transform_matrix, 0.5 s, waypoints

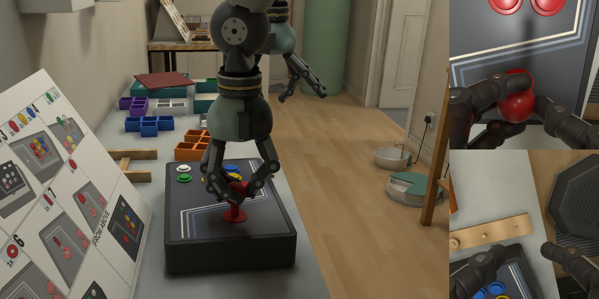R 474 -42 164, -1 1 -100, -95 -32 0, 29, tips 0 -24 145, 23 103 129, 0 23 146, -23 102 130. L 407 258 102, -1 0 -100, -87 -50 1, 27, tips 0 16 143, 23 -3 141, 0 -29 148, -23 -4 142. Base. Camera 172 779 404, 41 -83 -38, -90 -44 -1
right matrix: 0.317 -0.948 -0.007 0.474 -0.948 -0.317 0.007 -0.042 -0.009 0.004 -1.000 0.164; gripper: 0.029; thumb: 0.000 -0.024 0.145; index: 0.023 0.103 0.129; middle: 0.000 0.023 0.146; ring: -0.023 0.102 0.130
left matrix: 0.501 -0.865 -0.008 0.407 -0.865 -0.501 -0.002 0.258 -0.002 0.008 -1.000 0.102; gripper: 0.027; thumb: 0.000 0.016 0.143; index: 0.023 -0.003 0.141; middle: 0.000 -0.029 0.148; ring: -0.023 -0.004 0.142
base: 0.000 0.000 0.000

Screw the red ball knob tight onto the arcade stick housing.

right matrix: 0.317 -0.948 -0.007 0.474 -0.948 -0.317 0.006 -0.042 -0.008 0.005 -1.000 0.164; index: 0.023 0.103 0.128; ring: -0.023 0.101 0.130
left matrix: 0.534 -0.845 -0.006 0.412 -0.845 -0.534 0.006 0.261 -0.008 0.001 -1.000 0.102; gripper: 0.029; thumb: 0.000 0.017 0.143; index: 0.023 -0.005 0.141; middle: 0.000 -0.030 0.148; ring: -0.023 -0.005 0.142
